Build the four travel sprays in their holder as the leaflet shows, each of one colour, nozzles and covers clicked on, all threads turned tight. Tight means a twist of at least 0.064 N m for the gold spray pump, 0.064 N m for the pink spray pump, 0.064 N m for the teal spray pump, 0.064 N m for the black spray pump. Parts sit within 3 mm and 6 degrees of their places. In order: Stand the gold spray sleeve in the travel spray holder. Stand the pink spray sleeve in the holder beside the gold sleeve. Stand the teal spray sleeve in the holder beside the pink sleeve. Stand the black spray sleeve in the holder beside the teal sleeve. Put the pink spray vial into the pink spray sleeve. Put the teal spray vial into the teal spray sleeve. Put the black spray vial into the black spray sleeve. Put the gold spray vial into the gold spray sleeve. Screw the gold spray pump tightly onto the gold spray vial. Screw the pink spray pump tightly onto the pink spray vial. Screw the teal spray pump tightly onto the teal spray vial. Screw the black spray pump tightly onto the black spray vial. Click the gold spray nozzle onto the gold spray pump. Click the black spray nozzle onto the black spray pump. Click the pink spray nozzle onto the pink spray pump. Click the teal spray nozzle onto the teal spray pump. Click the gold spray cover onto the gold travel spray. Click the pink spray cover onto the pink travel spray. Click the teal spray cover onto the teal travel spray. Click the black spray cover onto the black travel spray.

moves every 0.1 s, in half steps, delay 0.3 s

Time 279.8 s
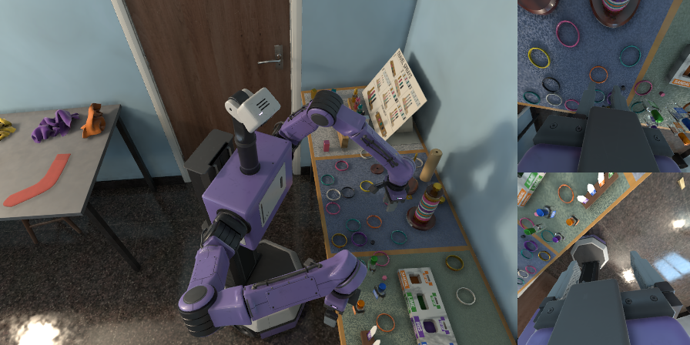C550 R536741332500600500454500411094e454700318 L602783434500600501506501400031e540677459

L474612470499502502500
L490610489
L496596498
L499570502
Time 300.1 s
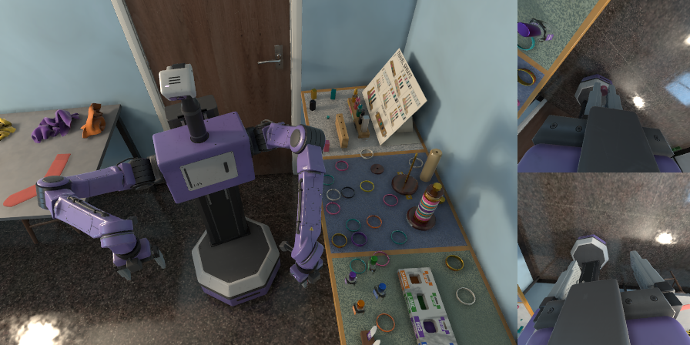C550 R394741366500600500404500471094e327700416 L515783366500600500418500443014e523695442

R504502495 B483501500
B469501502
L495492511498498499500 B457500507
L497492512 B447500509
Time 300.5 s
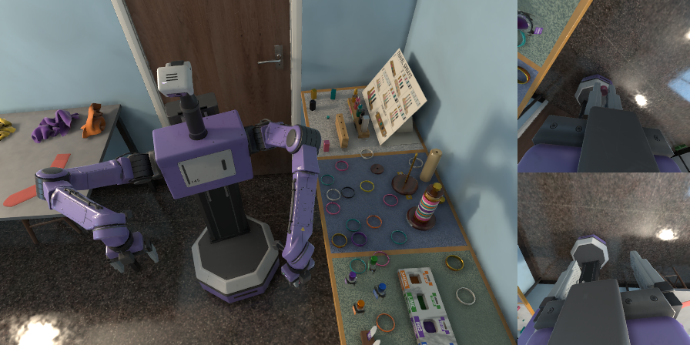C550 R391742369500600500404500473094e325700421 L512783367499600500416500445014e522695445

B439500510
B435500509
B433499511
B433499510
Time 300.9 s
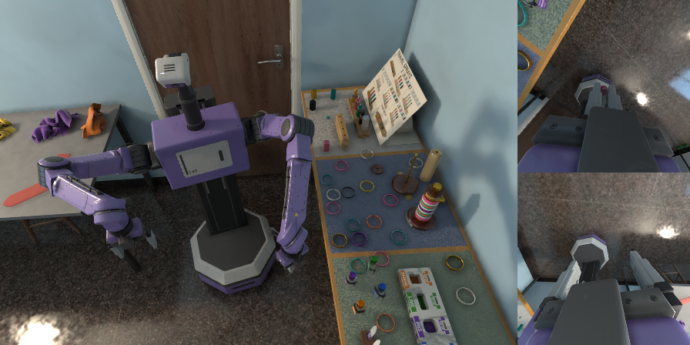C550 R387741387500600500404500473094e320700440 L508783386500600500417500444014e517695466

B436499509
B443499506
B452499506
B462499504
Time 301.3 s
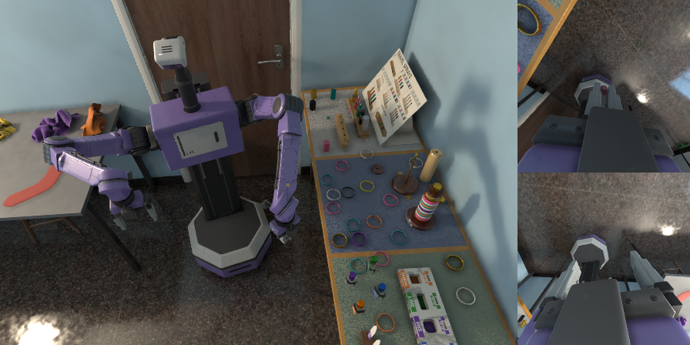C550 R382741413500600500404500471094e314700464 L503783414500600500418500442014e510695494

B474499503
B488499501
B498499502
B504499508
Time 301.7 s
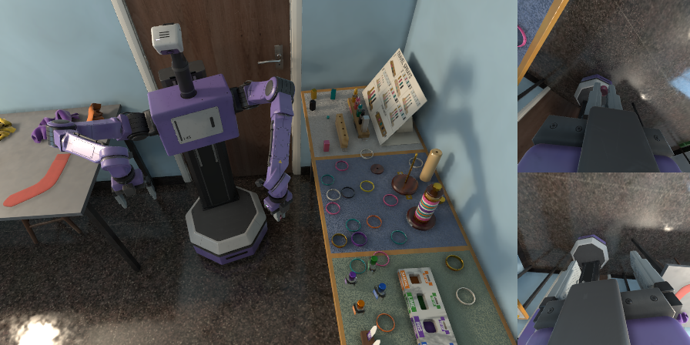C550 R378741430500600500405500469094e310700478 L499783433500600500419499441014e506695511

B507500517
B510500527
L503498504 B512500536
B514500544
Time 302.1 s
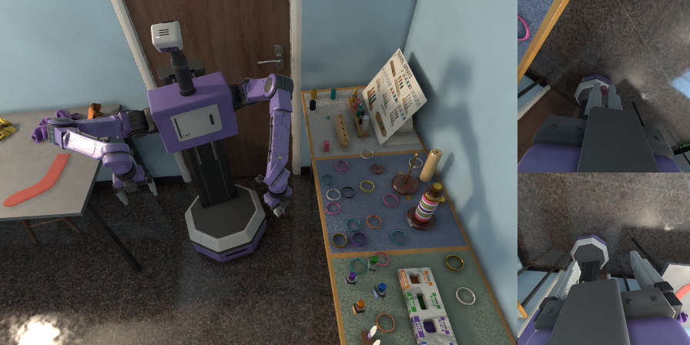C550 R379741431500600500405500468094e311700478 L500783435500600500420500440014e506695512

R504500500 L504502502 B517500552
B520501560
B522501567
R504500500 L504500502 B523501572
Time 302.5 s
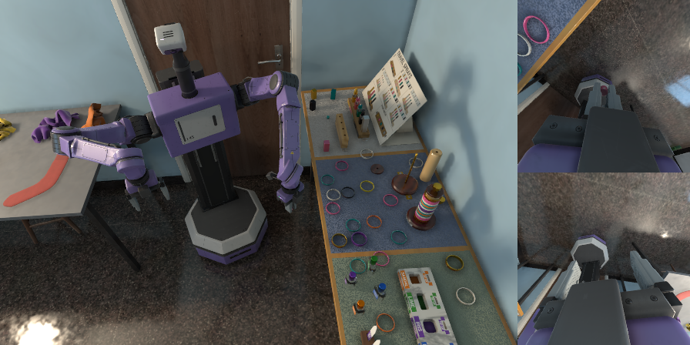C550 R393741424500600500409500459094e321700464 L513783441500600500426500432014e512695518

L504500502 B525501576
B526502581
L502500501 B527502585
B528502587
